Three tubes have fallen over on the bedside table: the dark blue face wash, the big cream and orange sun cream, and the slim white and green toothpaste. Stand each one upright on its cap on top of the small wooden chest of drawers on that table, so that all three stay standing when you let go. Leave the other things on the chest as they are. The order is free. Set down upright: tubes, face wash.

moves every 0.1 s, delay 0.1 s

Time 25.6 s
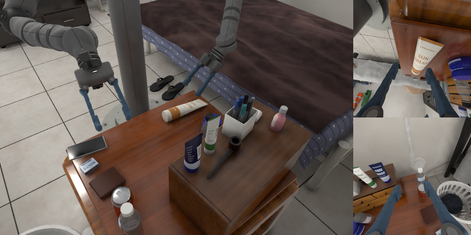C546 R458625365541554426413500451068e361596459 L517682474442571460557500418080e566589569

L497493493
L494487485
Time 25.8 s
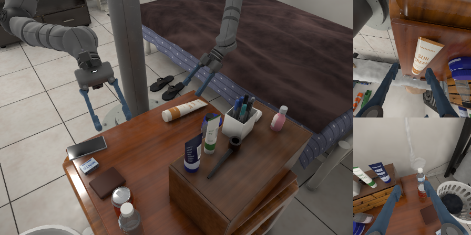C546 R458625365541554426413500451068e361596459 L517682474442571460557500418080e566589569

L488488474
L485495467
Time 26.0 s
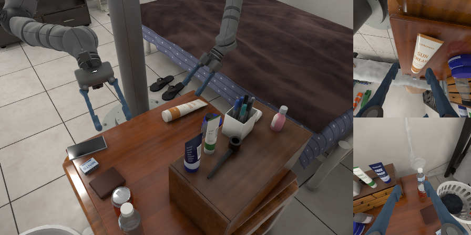C546 R458625365541554426413500451068e361596459 L516680472442571460557500418080e566588568

L485504468
L488511474
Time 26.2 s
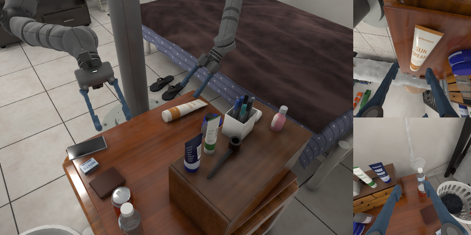C546 R458625365541554426413500451068e361596459 L513679467442571460556500417080e565589564

L493510484
L496507492
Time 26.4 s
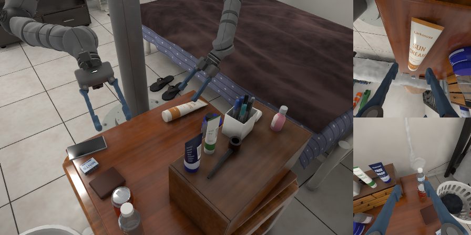C546 R458625365541554426413500451068e361596459 L511681463441571460556500417080e563591560

hold
hold
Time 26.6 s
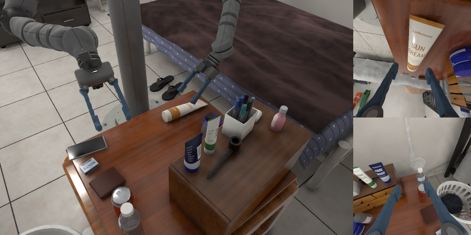C546 R458625365541554426413500451068e361596459 L511682461442571460556500417080e562592558

hold
L496507495
L491515489
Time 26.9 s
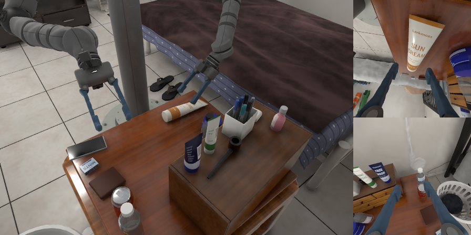C546 R458625365541554426413500451068e361596459 L511682461442571460556500417080e561592558

L486526483
L482533480
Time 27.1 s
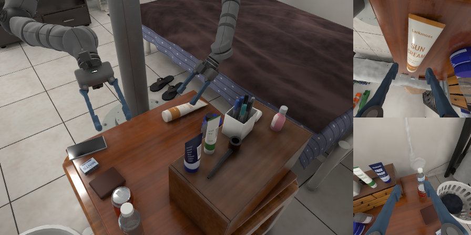C546 R458625365541554426413500451068e361596459 L510684460442571460557500418080e560594556

L483535482e470519474
L485531486
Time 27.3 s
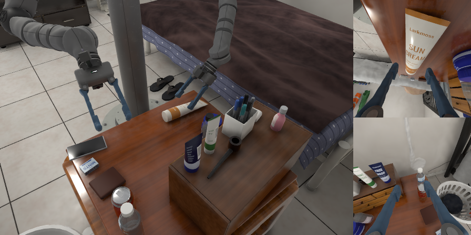C546 R458625365541554426413500451068e361596459 L507689457441571460556500417080e556597552

L490525490
L492519493
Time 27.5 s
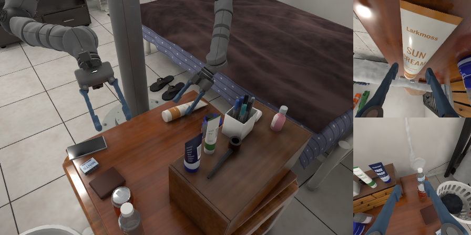C546 R458625365541554426413500451068e361597459 L505694455441570460556500417080e551600548

L495512496
hold
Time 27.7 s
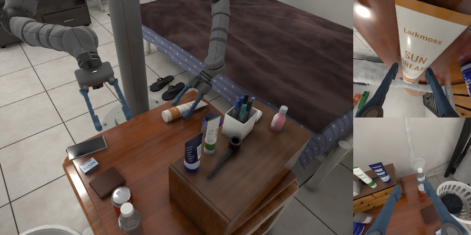C546 R458625365541554426413500451068e361596459 L503697453441570460556500417080e547602546

L499503499
hold
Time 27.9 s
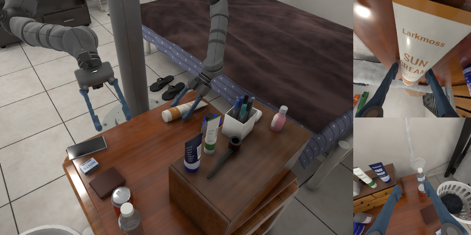C546 R458625365541554426413500451068e361596459 L503699453441571460556500417080e546602545

hold
L500500500500500500472
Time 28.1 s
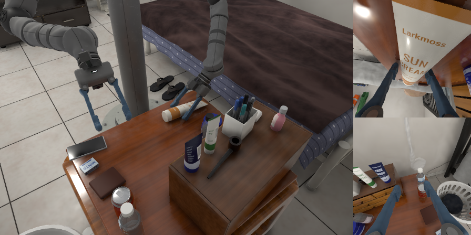C546 R458625365541554426413500451068e361596459 L502699453442571460556500417080e546602545

hold
hold
hold
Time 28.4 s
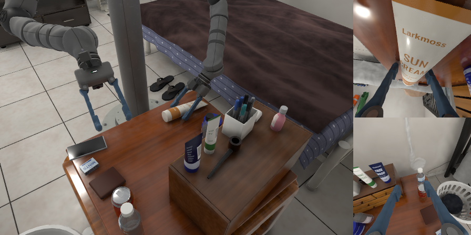C546 R458625365541554426413500451068e361596459 L502699453442571460556500417080e546602545

hold
L501500500
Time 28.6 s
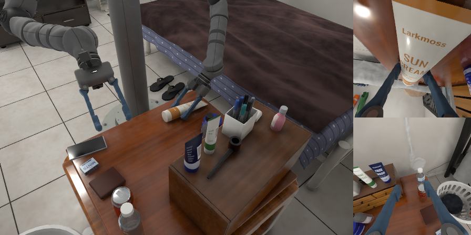C546 R458625365541554426413500451068e361596459 L502699453442571460556500417054e546602545

L501499500
L502491501
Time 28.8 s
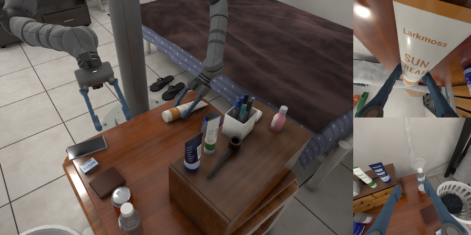C546 R458625365541554426413500451068e361596459 L502699453442571460556500417054e546602545

L503482502
L504468503
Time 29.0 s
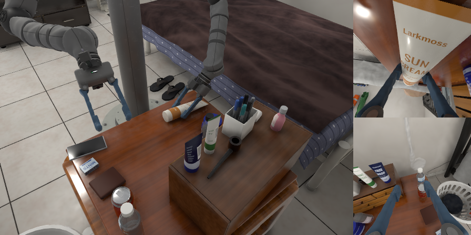C546 R458625365541554426413500451068e361596459 L503698453442571460556500417054e546602545

L505459504
L506458504
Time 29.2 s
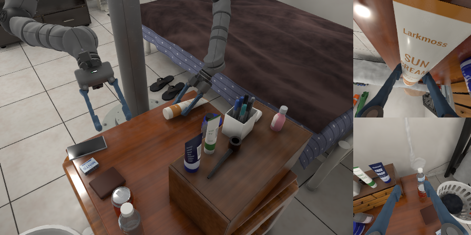C546 R458625365541554426413500451068e361596459 L504693453442571460557500418054e550600547

L505463504e526479509
L503475502
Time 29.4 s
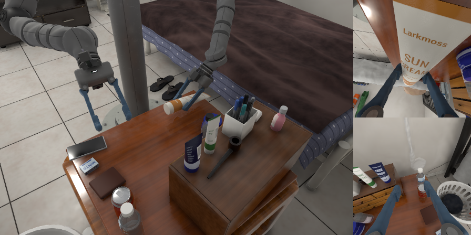C546 R458625365541554426413500451068e361596459 L504687454442571460557500418054e555597550

hold
hold
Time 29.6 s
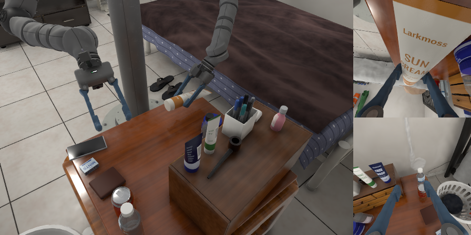C546 R458625365541554426413500451068e361596459 L505683454442571460557500418054e558594551

hold
hold
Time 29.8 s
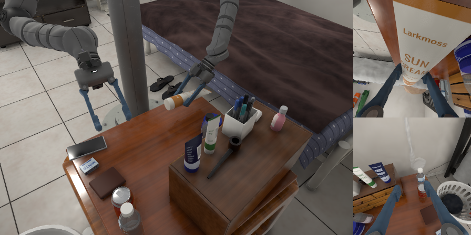C546 R458625365541554426413500451068e361596459 L505682454442571460557500418054e559593551

L509492499
L519485497500501498500
L534474495498506492500
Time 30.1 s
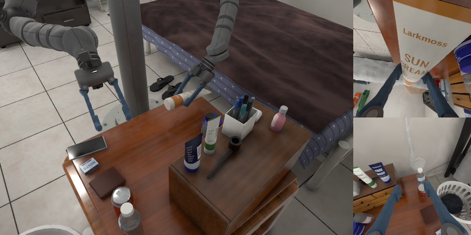C546 R458625365541554426413500451068e361596459 L505682454442571460556500417054e559593551

L543467494495512485500
L550462493492519476500
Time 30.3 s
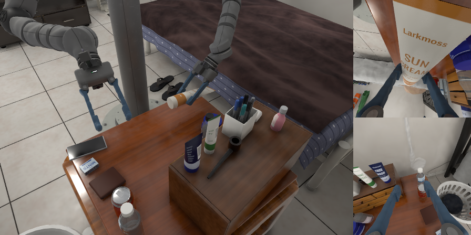C546 R458625365541554426413500451068e361596459 L510679454443572461555498417054e562591551

L554461492490524469500
L556460491489528464500
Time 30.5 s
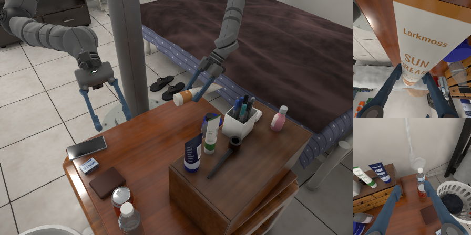C546 R458625365541554426413500451068e361596459 L517673453447576462547489413054e566586551

L557460490488529462500
L556460489488530462500
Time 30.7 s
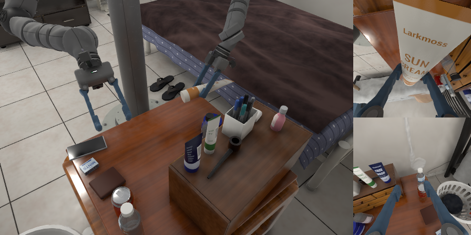C546 R458625365541554426413500451068e361596459 L526667451457583464531476408054e570580550

L557460487487530462500
L557461484487530461500
